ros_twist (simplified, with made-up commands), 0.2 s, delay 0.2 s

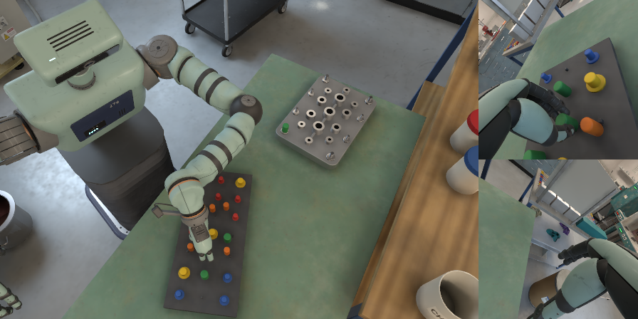R 508 -325 334, 0 0 -100, 98 -21 0, 81, tips 13 -10 103, 18 89 104, 3 90 105. L 611 -26 44, 0 0 -100, -96 27 1, 11, tips 13 -28 104, 20 -50 105, 5 -51 105. Base. Camera 845 -125 908, -37 35 -86, 68 74 1

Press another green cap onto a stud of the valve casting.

right_twist: {linear: {x: 0.000, y: 0.000, z: 0.000}, angular: {x: 0.00, y: 0.00, z: 0.00}}
right_gripper: {position: 0.081}
right_thumb: {thumb_x: 0.000, thumb_y: 0.000, thumb_z: 0.000}
right_index: {index_x: 0.000, index_y: 0.000, index_z: 0.000}
right_middle: {middle_x: 0.000, middle_y: 0.000, middle_z: 0.000}
left_twist: {linear: {x: 0.012, y: 0.116, z: 0.153}, angular: {x: -0.03, y: 0.03, z: 0.31}}
left_gripper: {position: 0.000}
left_thumb: {thumb_x: 0.000, thumb_y: 0.000, thumb_z: 0.000}
left_index: {index_x: 0.000, index_y: 0.000, index_z: 0.000}
left_middle: {middle_x: 0.000, middle_y: 0.000, middle_z: 0.000}
cmd_vel: {linear: {x: 0.000, y: 0.000}, angular: {z: 0.00}}
